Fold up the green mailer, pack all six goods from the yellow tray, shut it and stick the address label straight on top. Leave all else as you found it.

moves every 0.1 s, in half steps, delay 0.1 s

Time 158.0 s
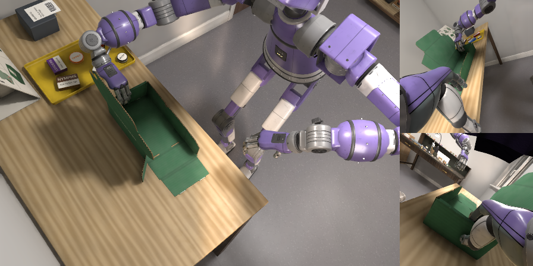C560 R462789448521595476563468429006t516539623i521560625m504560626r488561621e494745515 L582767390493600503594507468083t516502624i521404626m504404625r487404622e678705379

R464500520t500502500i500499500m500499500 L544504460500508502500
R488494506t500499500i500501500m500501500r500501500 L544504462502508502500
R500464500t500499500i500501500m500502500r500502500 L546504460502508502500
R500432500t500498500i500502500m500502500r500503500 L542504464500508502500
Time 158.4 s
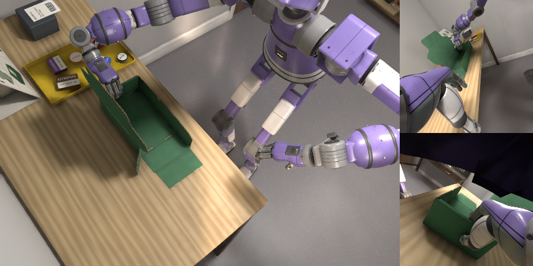C560 R455788452521595477565469430008t515538624i521561626m504561626r488562621e491740508 L591768382491600504592510463083t516502624i521404626m504404625r487404622e684701385

R498416502500500500500t500498500i500502500m500503500r500503500 L526502478
R506420496t500494500i500505500m500506500r500505500 L510500492
R534448478506512500500t500487500i500510499m500510499r500510500e506502544 L500500498500500500500
R564478458510524502500t500482501i500515500m500514499r500515500
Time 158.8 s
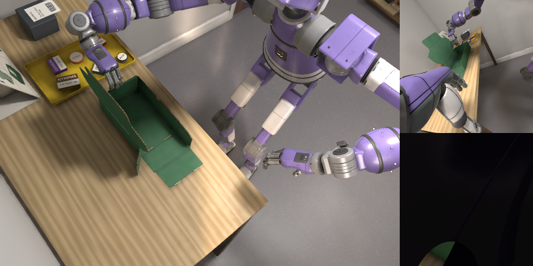C560 R457771451520595478564470429017t515534624i521565626m504566626r488566621e489737513 L596768377491599504591510460083t516502624i521404626m504404625r487404622e686699387

R584492448512528504500t500480501i500517500m500516500r500516500
R594490442512530504500t500480501i500518500m500517500r500518500
R598492440512532502500t500480500i500517500m500517500r500518500
R598492438512534502500t500481500i500516500m500517500r500518500
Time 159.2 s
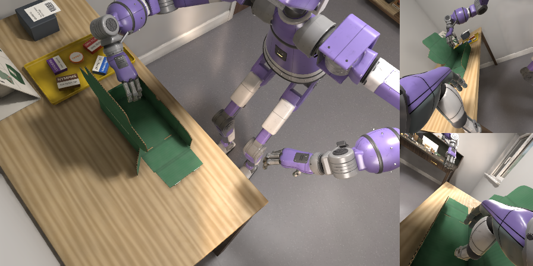C560 R475768440512598484548480415061t515510625i521586626m504585626r488587622e494741525 L596768377490599504591511460083t516502624i521404626m504404625r487404622e686699387

R596492438512534504500t500482498i500516498m500518499r500513500
R594490438512532504500t500487498r500508500
R596490438512532504500i500506499r500506500
R594492438512532502500
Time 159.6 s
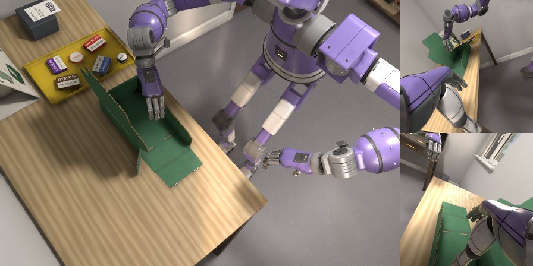C560 R495766427506600492526491404096t515489623i521604624m504605625r488603622e495744523 L596768377490599504591510460083t516502624i521404626m504404625r487404622e686699387

R594492438512532502500
R592490440512532504500
R594490440514532504500
R590490442514532504500
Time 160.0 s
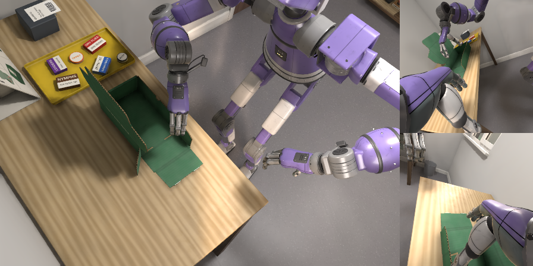C560 R516765414502600502502502400096t515487623i522606624m504606625r488607622e496748505 L596768377491599504591510460083t516502624i521404626m504404625r487404622e686699387

R564492460508522504500
R526496484
R504500498500502500500 L500500502
hold
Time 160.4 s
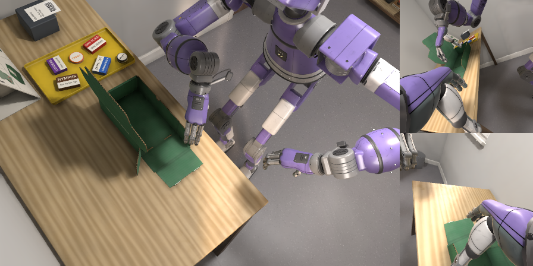C560 R527763408500600507488507401096t515487623i522605624m504606625r488607622e501750488 L596768377490599504591510460083t516502624i521404626m504404625r487404622e686699387

hold
B501498497
B502493490
B504486482
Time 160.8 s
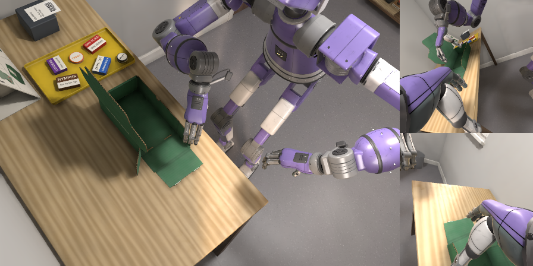C560 R526763408500600507487507401096t515487623i522605624m504606625r488607622e500750488 L595768378490599504591511460083t516502624i521404626m504404625r487404622e686699387

B505479474
B507473467
B508470462
B508467458
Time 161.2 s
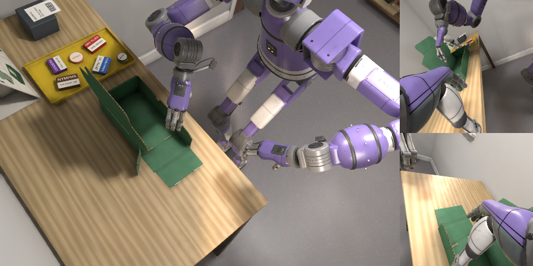C560 R511763421501600507479507402096t515487623i522605624m504606625r488607622e493750500 L577768384491599505587511452083t516502624i521404626m504404625r487404622e671699386

B508465456
B508466457
B508468459
B507472463
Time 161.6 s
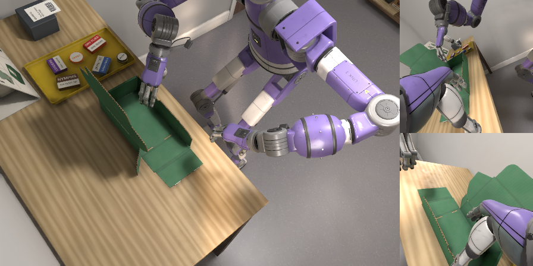C560 R490763442502600506467507406096t515487623i522605624m504606625r488607622e483750523 L551768398492599506580510441083t516502624i521404626m504404625r487404622e644699387

B506476469
B505482477
B503488485
B501495493
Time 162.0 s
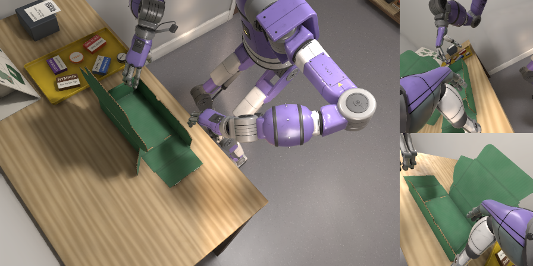C560 R478763458503600506459506409096t515487623i522605624m504606625r488607622e478750541 L535768408492599507575510434083t516502624i521404626m504404625r487404622e625699389

hold
hold
hold
hold
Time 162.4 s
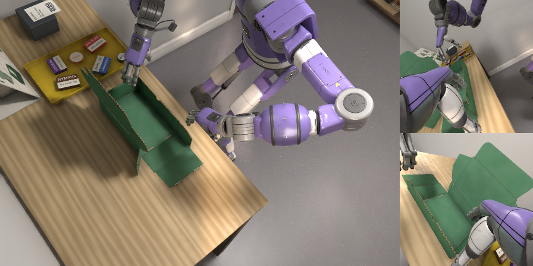C560 R478763459503600506458507409096t515487623i522605624m504606625r488607622e478750543 L534768408492599507574511434083t516502624i521404626m504404625r487404622e623699390

R506508492500514500500 L518526494500512500500
R512518482500530500500 L536556488500522500500
R514522478500534500500 L534572488500520500500
R514522476500534500500 L524572490500512500500
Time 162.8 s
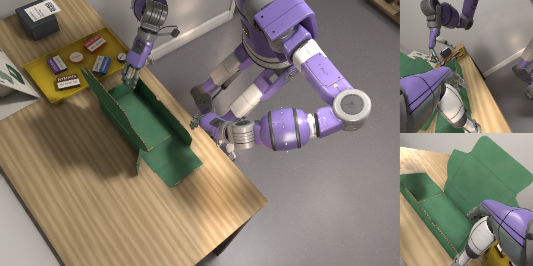C560 R479766456504600506446507416096t515487623i522605624m504606625r488607622e479752540 L539776407493599508567511427083t516502624i521404626m504404625r487404622e623700390

R512524478500534500500 L512546494
R510528480500530500500
R510546482500524500500 L500500500
R508564486500516500500
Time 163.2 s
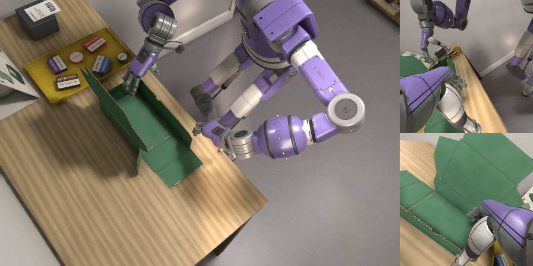C560 R482772452505600504427507432096t515487623i522605624m504606625r488607622e483756533 L541784406493599508565511424083t516502624i521404626m504404625r487404622e620702388

R504582492
R502588496e522524524
R500572498e514516520
R500546498
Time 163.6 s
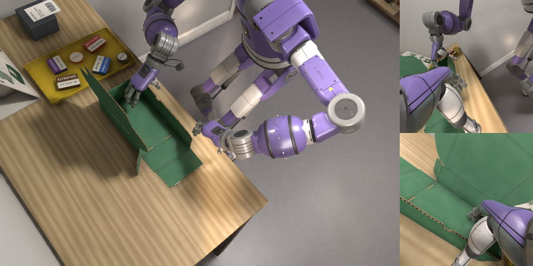C560 R483789450506600505424507435096t515487623i522605624m504606625r488607622e489762535 L541784406493599508565511424083t516502624i521404626m504404625r487404622e620702388

R500528498
R498522500
R498518500
R500520502m500501501
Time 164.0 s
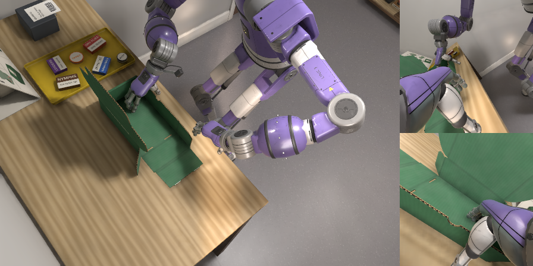C560 R482795449505600504424506435096t515487623i522605624m504605624r488607622e491763537 L541784406493599508565511424083t516502624i521404626m504404625r487404622e620702388

R500520502
Rm500503502
hold
Rm500504502
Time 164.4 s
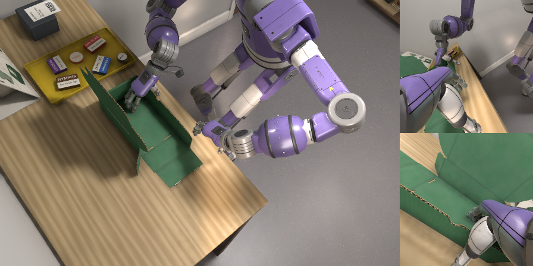C560 R482795449503600502424504435096t515487623i522605624m504604625r488607622e491764537 L541784406493599508565511424083t516502624i521404626m504404625r487404622e620702388

Rm500505501
Rm500506501
hold
Rm500507501 L496500498
hold
Rm500508500
hold
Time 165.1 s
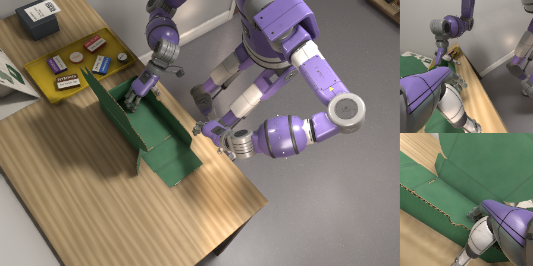C560 R482795449502600502424503435096t515487623i522605624m504604626r488607622e491764538 L541784406493599508565511424083t516502624i521404626m504404625r487404622e620702388

Rm500509500
L496508496500502500500
Rm501510500 L494522494
Rm501510499 L476526486
L450514472
Rm501511499 L432504470
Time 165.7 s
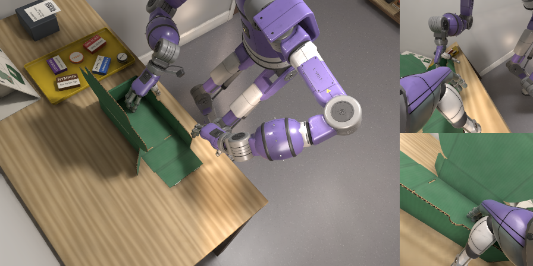C560 R483795449502600502424503435096t515487623i522605624m504605626r488607622e491764538 L539787405493599508564511424083t516502624i521404626m504404625r487404622e617704387

L428500482
L426500498
Rm500503500 L428502514r500498500
Rm500502500 L432502528
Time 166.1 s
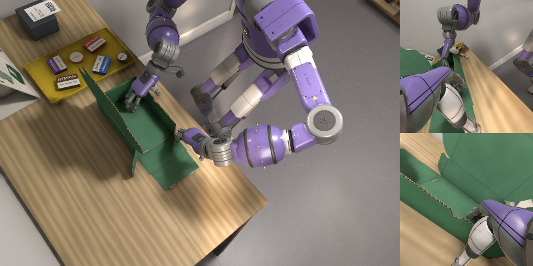C560 R482796449502600502424503435096t515487623i522605624m504612625r488607622e491764538 L524788401493599508564511424083t516502624i521404626m504404625r488405622e606712383

Rm500501500 L440500542r500498499e450514492
Rm500499501 L454500548e458508494
Rm501498501 L470500548500502500500e474510498
Rm501497502 L488502544i501495499r500501500
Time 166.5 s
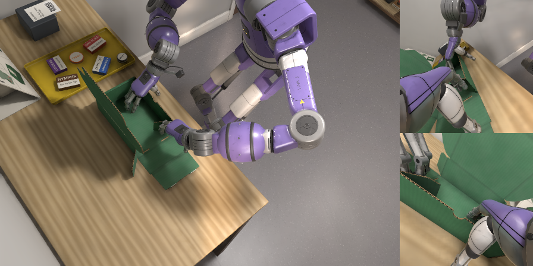C560 R482796449502600502424503435096t515488623i522605624m503612624r488607622e491764538 L511787409493599508564511424081t516502624i520408626m504404625r488403621e596715381

Rm501496502 L496502534
Rm501495502 L504502508
Rm501495502 L512502468i502496499
Rm501494502 L524502436
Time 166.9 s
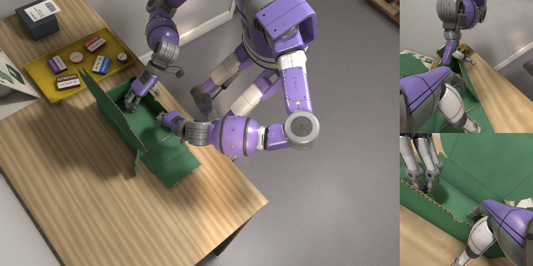C560 R482796449502600502424503435096t515488623i522605624m504611624r488607622e491764538 L509788415493599508564511424083t516502624i520404625m504404625r488404621e594717381

Rm501493502 L540502422
Rm501493503 L534502414i500501500
Rm501492503 L510504404i499502500
Rm501491503 L488506400
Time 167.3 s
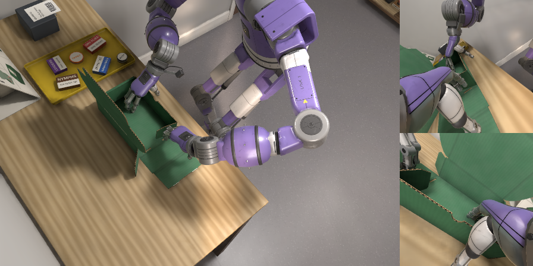C560 R482796449502600502424503435096t515487623i522605624m504610624r488607622e491764538 L516788399493599508563511423084t516502624i522402625m504404625r488404621e600715382

L480506398e456514496
Rm501490503 L470504402498500500500e442514496
L454502412496500502500e430516500
R504518504506500492500m501489503 L438502422494498506500
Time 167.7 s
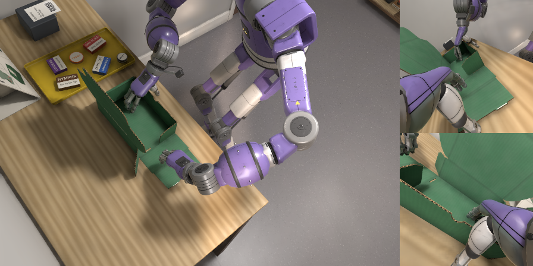C560 R482796449502600502424503435096t515487623i522605624m504609625r488607622e491764538 L513789378493599508563511423083t516502624i521404625m504404625r488404621e591718381

Rm501489502 L426504428490498508500
Rm501489502 L420506444488500508500
Rm500488502 L414504464490500510500
L412504496492500508500
